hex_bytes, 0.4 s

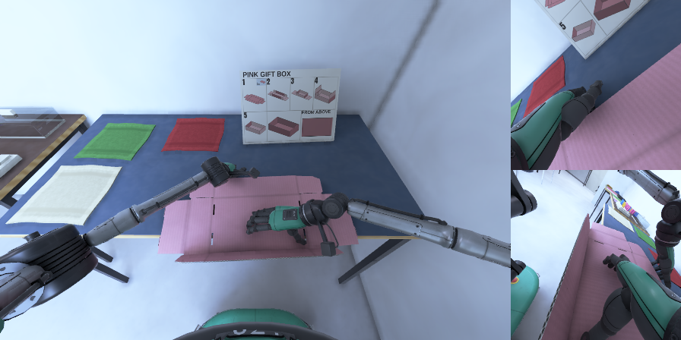R 60 572 236, -14 99 -5, -98 -13 17, 96, tips 15 -37 106, 21 130 107, 4 131 108, -13 130 105, -31 125 84. L -91 571 434, -1 100 -1, 1 -1 -100, 0, tips 64 -96 79, 23 -80 105, 5 -84 111, -13 -78 105, -32 -69 91. Base. Head 0 44. Camera 575, 0 74 67, 100 0 0

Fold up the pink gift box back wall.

8008008008008008000007F180A8088008008008008008008008008008008008007F88768067FAA1C7B0FFF800800800800800800800800800800800800800800800800800800800800
